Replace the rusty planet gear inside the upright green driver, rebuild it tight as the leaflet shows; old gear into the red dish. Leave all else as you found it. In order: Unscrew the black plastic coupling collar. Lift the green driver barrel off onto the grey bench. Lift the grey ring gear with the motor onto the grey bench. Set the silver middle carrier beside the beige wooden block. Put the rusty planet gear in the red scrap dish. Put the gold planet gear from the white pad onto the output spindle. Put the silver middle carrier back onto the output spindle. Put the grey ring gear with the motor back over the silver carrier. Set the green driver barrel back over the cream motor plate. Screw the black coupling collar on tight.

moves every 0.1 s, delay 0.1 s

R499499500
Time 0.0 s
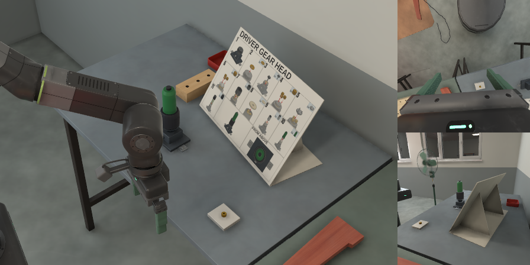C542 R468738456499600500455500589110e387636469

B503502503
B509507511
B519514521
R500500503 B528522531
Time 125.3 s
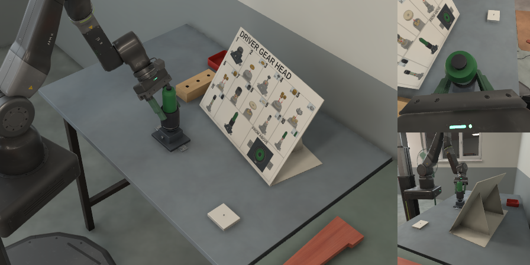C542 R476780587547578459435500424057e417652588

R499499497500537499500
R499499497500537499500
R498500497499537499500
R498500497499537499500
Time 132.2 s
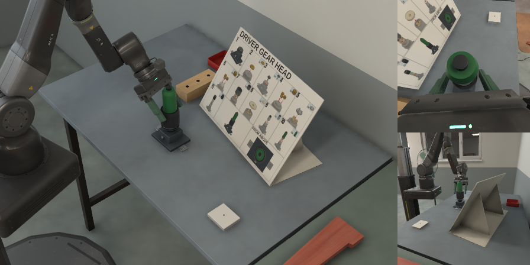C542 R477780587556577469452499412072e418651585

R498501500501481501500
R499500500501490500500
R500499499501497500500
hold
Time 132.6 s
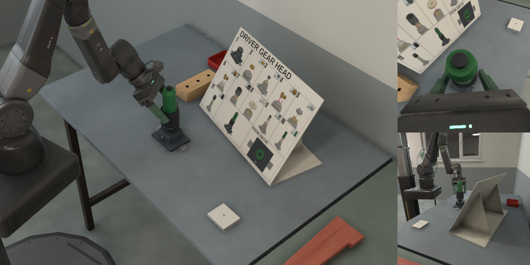C542 R477781588560578480469499405072e419650579

R500499499501500500500
hold
hold
R499500499500500500476
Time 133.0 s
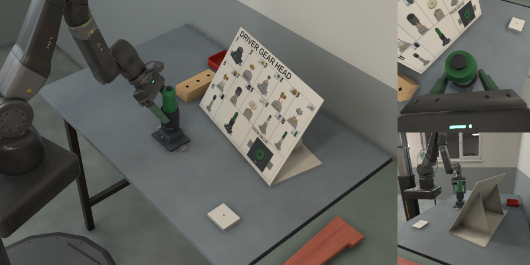C542 R477781587560578481469500405072e419649579

hold
hold
R499499500
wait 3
R499499499500504500500
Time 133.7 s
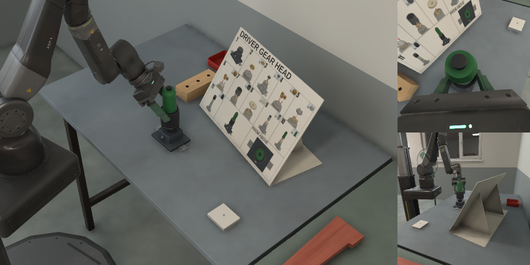C542 R477781588560578481469500405058e420650579

R499499498500510500500
R500499498500519499500
R500499497500527499500
R500499497500533499500
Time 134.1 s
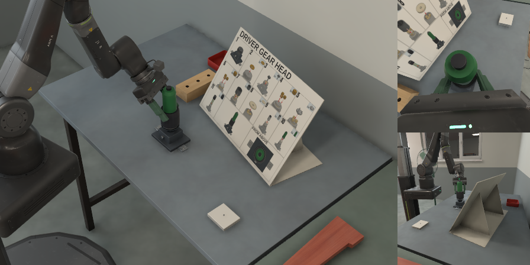C542 R477781587554578469450500413058e418651584

R499499497500536499500
R499499497500536499500
R499499496500536499500
R498499497499537499500
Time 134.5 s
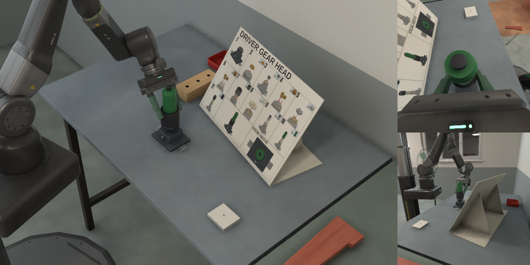C542 R476781587527578444410500456058e419657595

R498499497499537499500
R498499497499537499500
R497499497499537499500
R497499497499537499500
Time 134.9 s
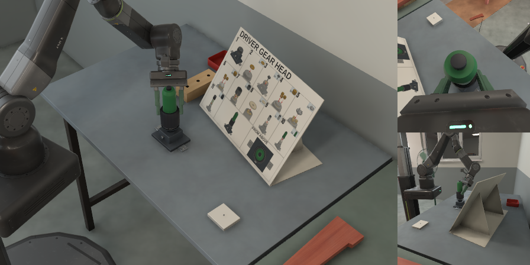C542 R475781587497578438400499504058e425662597

R497499498499537500500
R497499498499538500500
R496499498499537500500
R496499499499537500500
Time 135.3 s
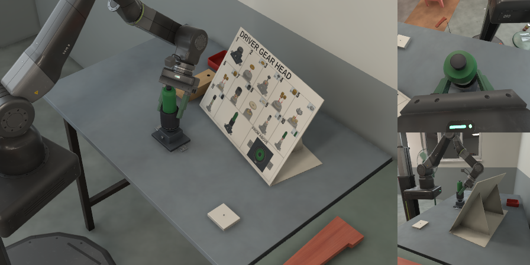C542 R474781587461578451421499561058e436669593

R496499499499537500500
R496499500499538500500
R496499500499538501500
R496499500499537501500
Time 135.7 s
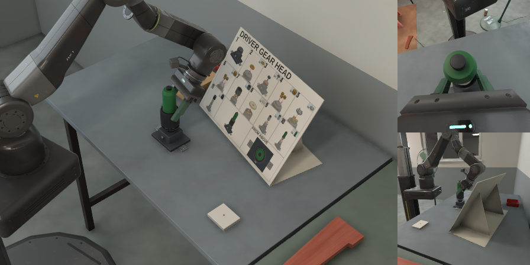C542 R474781588441578479466500594058e443670584

R497499501500537501500
R497499501500537501500
R497499501500538501500
R497499502500538501500
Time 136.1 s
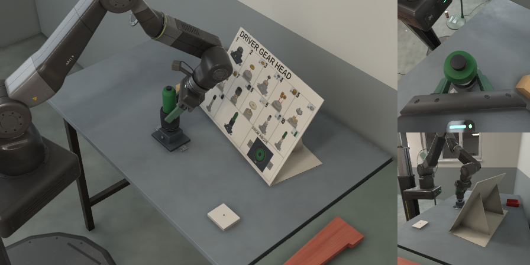C542 R474781588439578513520500598058e445667574

R498499502500537501500
R498499502500537501500
R499499502500538501500
R499499502501538501500
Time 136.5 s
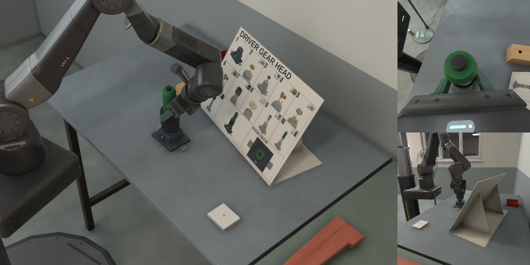C542 R474781589452578540564500577058e443663566

R499499502501537500500
R500499502500537500500
R500499501501537500500
R501499501501537500500
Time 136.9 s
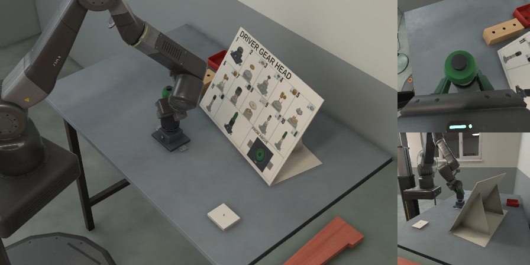C542 R475781590480578559595500532058e437656559

R501499501500537500500
R501499500500536500500
R501499500500535500500
R501499500500529500500
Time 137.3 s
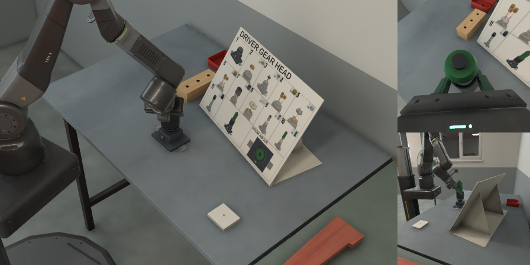C542 R476781590518578560596500472058e427649556

R500499500500521500500
R500499500500512500500
hold
hold
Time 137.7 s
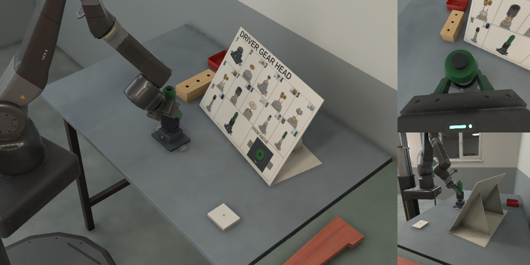C542 R476781590530578556588500453058e424647556

R499499500500500500514
hold
hold
hold
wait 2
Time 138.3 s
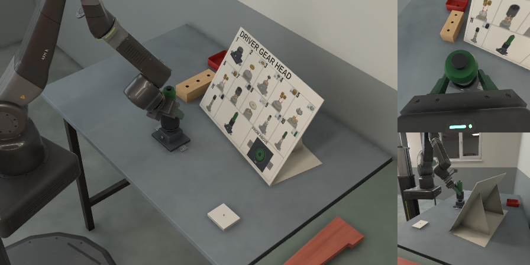C542 R476781590530578556588500453072e424647556

R499499499500499500500
R499499500500494500500
R499500500500486500500
R498500501500474500500
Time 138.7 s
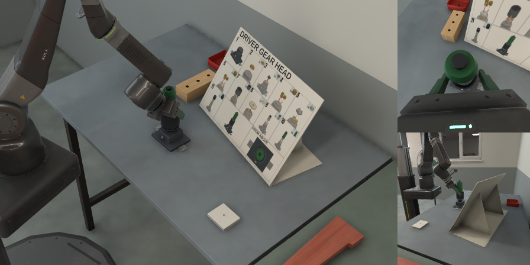C542 R476781590526577558591500459072e426648556

R497500501500464500500
R497499501500456500500
R496500500499452500500
R496500500499451500500
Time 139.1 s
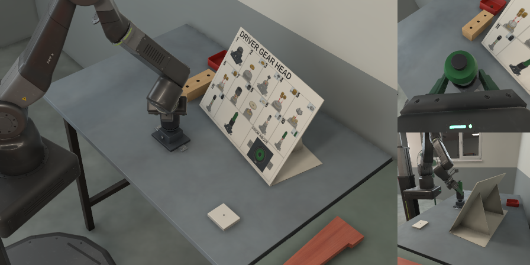C542 R475781590491578563599500514072e435654557

R496500500500451500500
R496500499500451500500
R496500498500451500500
R496499497500451500500
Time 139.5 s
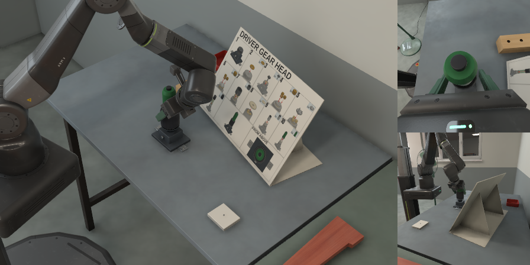C542 R474781589452578540563500577072e443664566

R497500497500451500500
R498500497499451500500
R499500497499451500500
R499499497500451500500
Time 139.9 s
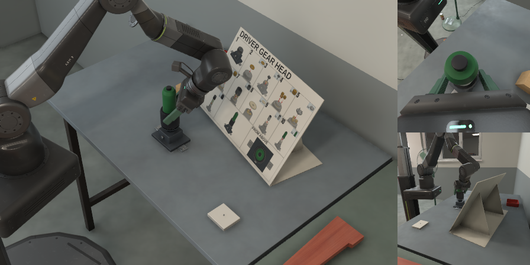C542 R473781588437578497495500600072e444670581

R499499497500451500500
R499500497500451499500
R500500498500451499500
R501499498500451500500
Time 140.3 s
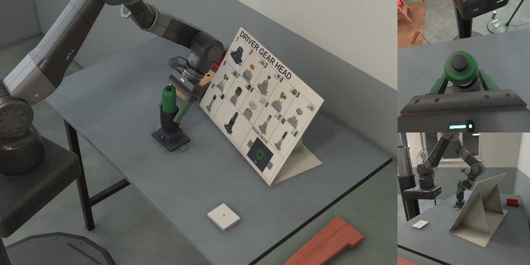C542 R474781587456578456429500571072e437669593

R502499498499450500500
R502499498500450499500
R501500499501451499500
R501500500500451499500
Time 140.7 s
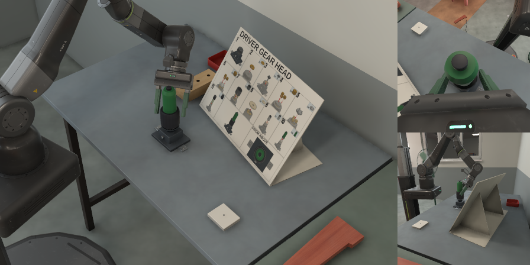C542 R475781586497578437400500504072e425662597

R502500501500451499500
R502499501501452500500
R501499501501454500500
R500500501501459500500
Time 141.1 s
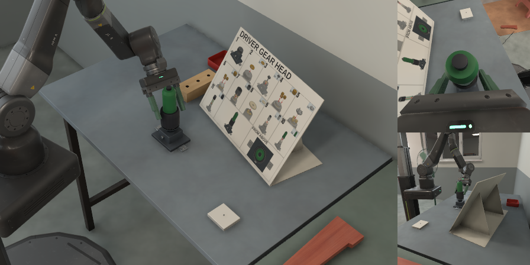C542 R477781587540577451423499436072e417654592

R499500501501464500500
R498500500501472500500
R498501499501480500500
R499500499501489500500
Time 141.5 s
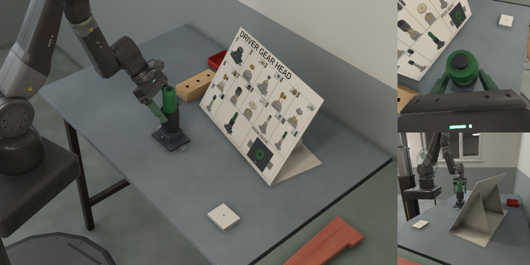C542 R477781588558577473459499409072e419651583

R500499499501496500500
hold
hold
R499500499501500500476
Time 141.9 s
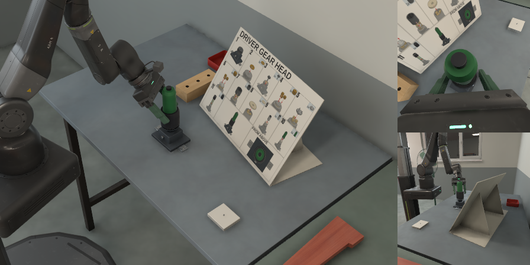C542 R477781588560577480469500405072e420650579

hold
hold
hold
R499499499
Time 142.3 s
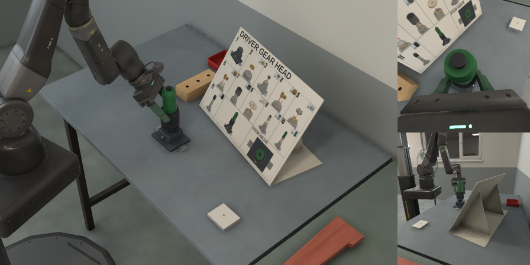C542 R477781588560578481469500405057e420650579

hold
R499499499500502500500
R499499499500507500500
R500499498500513500500
R500499497500522500500
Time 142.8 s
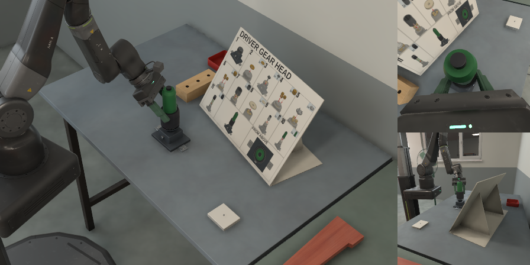C542 R477781588559578477463500407057e420650580

R500499497500530500500
R500499497500534500500
R499499496500536499500
R499499496500537499500
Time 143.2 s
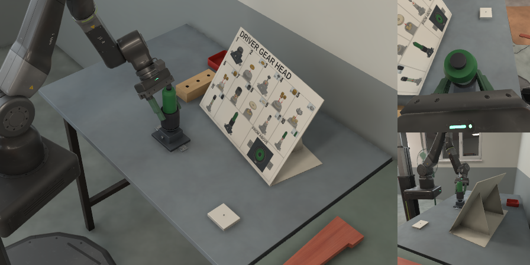C542 R476781587542578454426500433057e417653591

R499499496499537499500
R498499496499537499500
R498499496499537499500
R498499497499537499500
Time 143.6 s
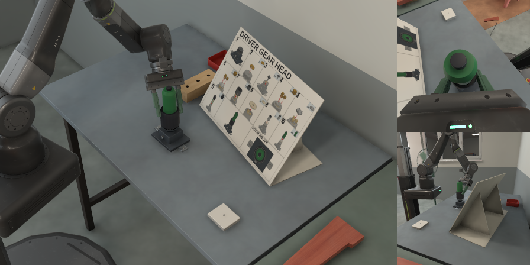C542 R475781587507578438401499489057e424661597

R497499497499537499500
R497499497499537499500
R497499497499538500500
R496499498499538500500
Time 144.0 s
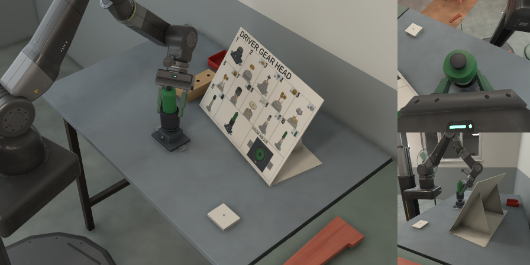C542 R475781587477578442407499536057e430666596

R496499498499537500500
R496499499499537500500
R496499499499537500500
R496499499499538500500
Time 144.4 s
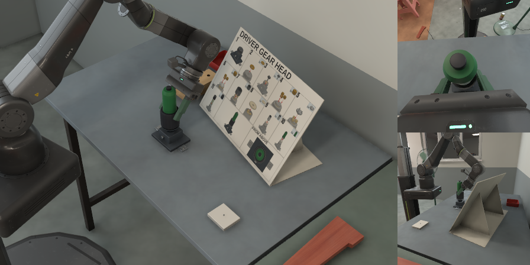C542 R474781587448578466445499584057e441670588

R496499500499538500500
R496499500499537501500
R497499501499537501500
R497499501500538501500
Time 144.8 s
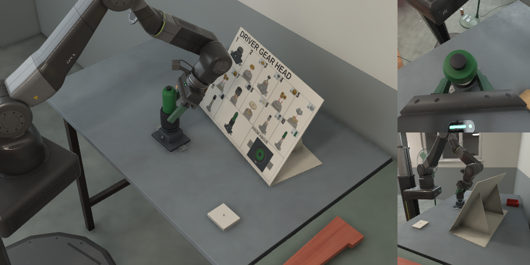C542 R474781588438578499498500600057e445669578

R497499501500538501500
R498499501500537501500
R498499502500537501500
R498499502500537501500
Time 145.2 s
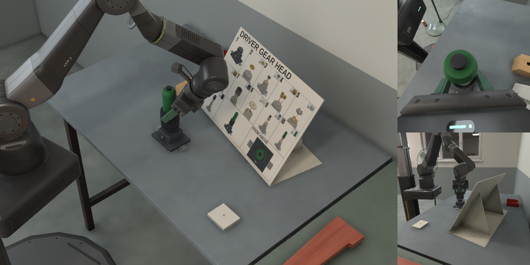C542 R474782589444578528545500589057e445666570

R499499502500537501500
R499499502500538501500
R500499501500538501500
R500499501500537501500
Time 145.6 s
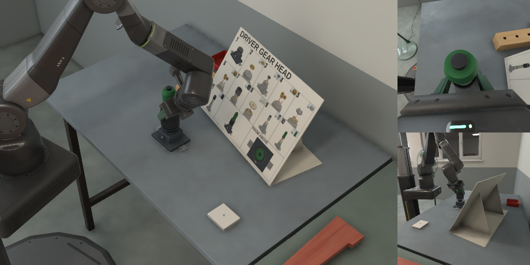C542 R475782589472578556589500546057e438658559

R500499501500537500500
R501499501500537500500
R501499500500537500500
R501499500500536500500
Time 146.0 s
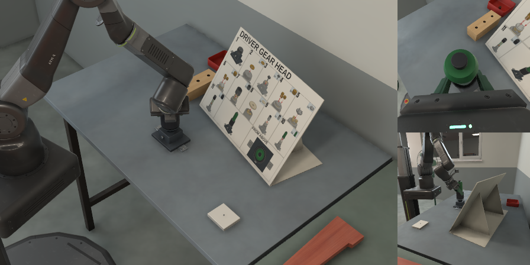C542 R475782590505578563600500492057e431651556

R501499500500534501500
R501499499500526501500
R500499499500517501500
R500499500500508501500
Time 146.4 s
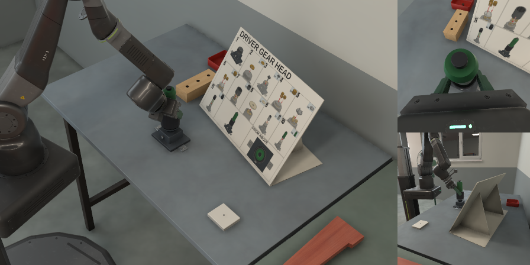C542 R476782590528577557590500457057e426648556

hold
hold
R499500500500500500500
hold
hold
hold
R499499500500500500515
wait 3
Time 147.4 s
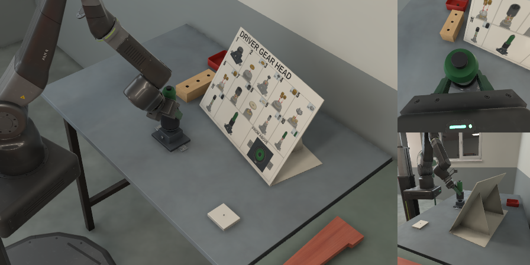C542 R476782590530577556588500453057e425647556

hold
R499500500
R499500500500498500500
R499499500500493500500
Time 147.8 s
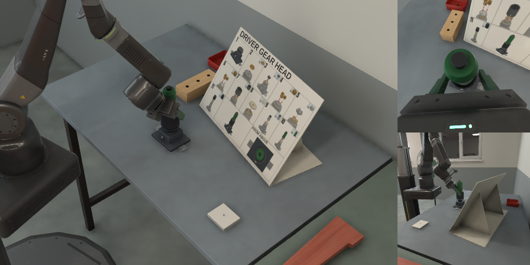C542 R476782590530577556588500453072e425647556

R499499500500484500500
R498499501500472500500
R497500501500462500500
R496500501500456500500
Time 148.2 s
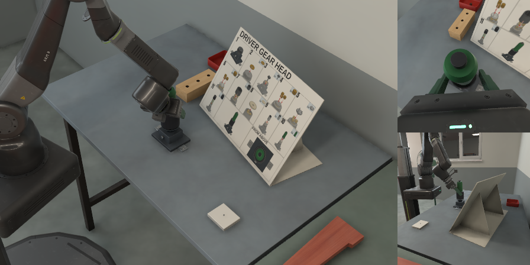C542 R476781590511577562599500483072e430651555

R496500500500452500500
R496499500499451500500
R496499499499451500500
R496500499500451500500
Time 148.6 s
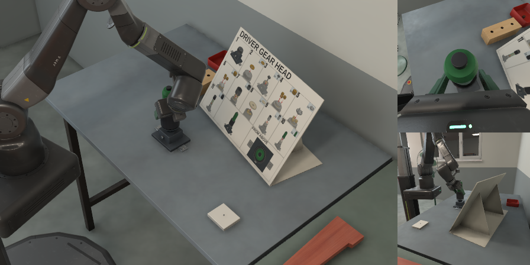C542 R475781589473578557590500544072e438657559

R497500498500451500500
R497500498500451500500
R497499498500451500500
R498500497499451500500
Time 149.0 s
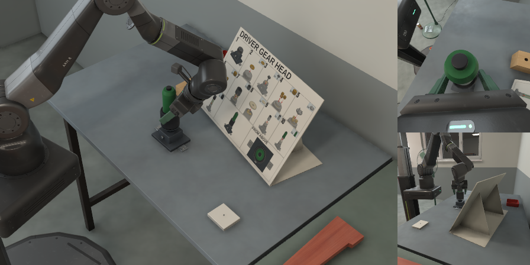C542 R474782588440578518528499596072e445668574

R498500497499451500500
R499499497500451500500
R499499496500451500500
R500500497500450499500
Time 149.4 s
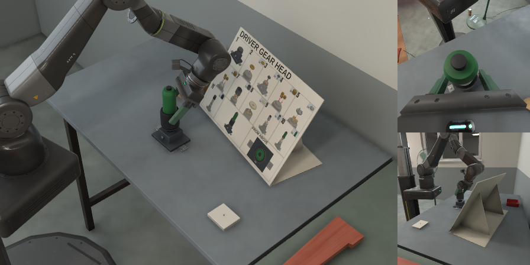C542 R474781587443578473456499590072e441671588

R501500498500450499500
R501499498500451499500
R501499498500451499500
R501499499500451499500
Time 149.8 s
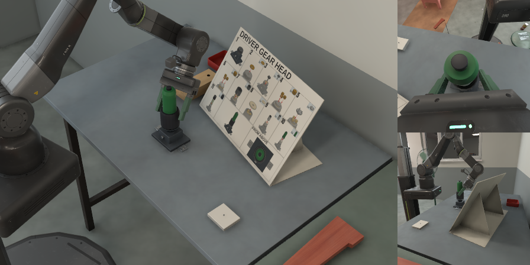C542 R475781586477578442407500537072e430666596

R502500499500451499500
R502500500500451500500
R502499500500451500500
R502499501501452499500
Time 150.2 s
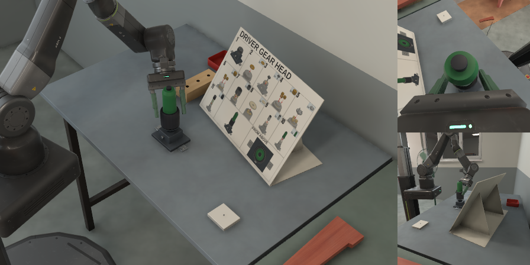C542 R476781586522577441407499464072e420658596

R501500501501454499500
R499500501501460500500
R498500501501465501500
R498501500501473501500
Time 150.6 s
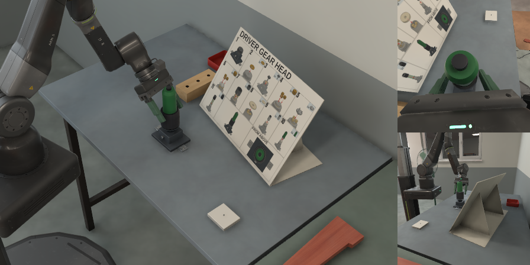C542 R477781587554577466447499415072e418651585

R498501499501482500500
R499500499501491500500
hold
R499499499501500500500
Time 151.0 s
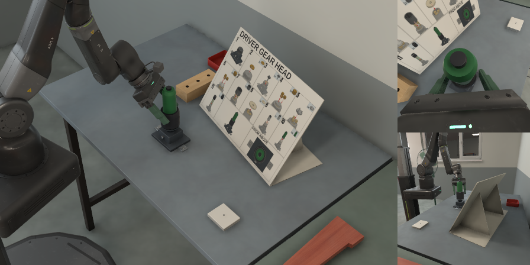C542 R477782587560578479469499405072e420650580

hold
hold
R500500500500500500476
hold
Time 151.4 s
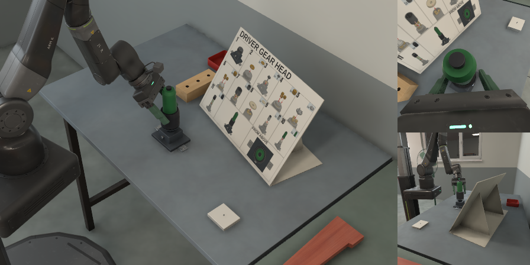C542 R477782587560578480469500405072e420650579

hold
R499499499
hold
R499499499500505500500
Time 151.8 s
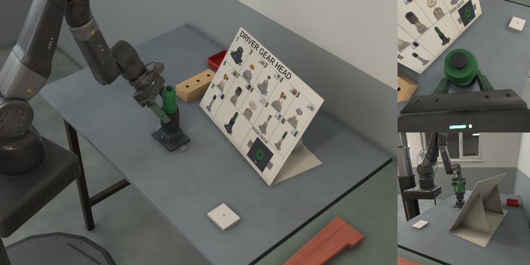C542 R477782588560578480469500405058e420650579

R499499498500511500500
R500499498500520499500
R500499497500529499500
R500498497500534499500
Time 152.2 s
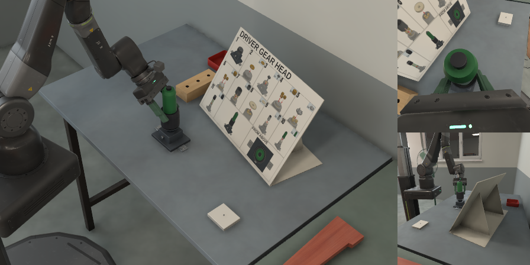C542 R477782587551578464443500418058e418652588

R500499497500537499500
R499499497500538499500
R499499497500537499500
R498499497500537499500
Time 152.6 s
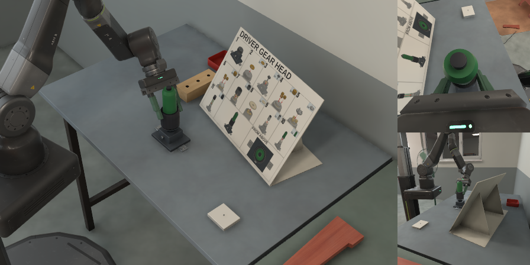C542 R476782587524578443408499460058e420658596

R498499497499538499500
R498499497499538499500
R498499497499538499500
R498499497499538499500
